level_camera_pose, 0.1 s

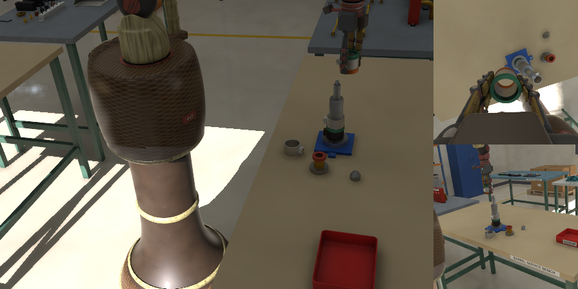R 353 715 1489, -1 100 -1, -60 -1 -80, 57. Base. Camera 978, -5 55 83, 100 9 0
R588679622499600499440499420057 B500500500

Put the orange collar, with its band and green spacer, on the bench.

R595687630500600500440500420045
